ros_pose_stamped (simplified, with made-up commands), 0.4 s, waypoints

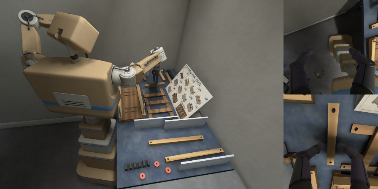R 469 -443 52, 0 0 -100, -94 -33 0, 35, tips 0 -26 146, 0 26 147. L 384 202 292, 0 0 -100, 0 -100 0, 100, tips 0 59 146, 0 -58 147. Base. Camera -566 -426 821, 73 8 -68, 12 -99 2
right_pose: {position: {x: 0.4690, y: -0.4433, z: 0.0516}, orientation: {x: 0.817, y: -0.577, z: -0.002, w: 0.000}}
right_gripper: {position: 0.0355}
right_thumb: {thumb_x: 0.0000, thumb_y: -0.0261, thumb_z: 0.1465}
right_index: {index_x: 0.0000, index_y: 0.0260, index_z: 0.1469}
left_pose: {position: {x: 0.3842, y: 0.2025, z: 0.2917}, orientation: {x: -1.000, y: 0.000, z: 0.001, w: 0.000}}
left_gripper: {position: 0.0996}
left_thumb: {thumb_x: 0.0000, thumb_y: 0.0587, thumb_z: 0.1460}
left_index: {index_x: 0.0000, index_y: -0.0575, index_z: 0.1466}
base: {forward: 0.0000, left: 0.0000, turn_left: 0.000}

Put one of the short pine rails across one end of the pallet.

right_pose: {position: {x: 0.4680, y: -0.4436, z: 0.0194}, orientation: {x: 0.820, y: -0.573, z: 0.000, w: -0.001}}
right_thumb: {thumb_x: 0.0000, thumb_y: -0.0262, thumb_z: 0.1465}
left_pose: {position: {x: 0.3845, y: 0.2024, z: 0.2915}, orientation: {x: -1.000, y: 0.000, z: 0.000, w: 0.000}}
left_gripper: {position: 0.0997}
left_thumb: {thumb_x: 0.0000, thumb_y: 0.0595, thumb_z: 0.1460}
left_index: {index_x: 0.0000, index_y: -0.0580, index_z: 0.1463}
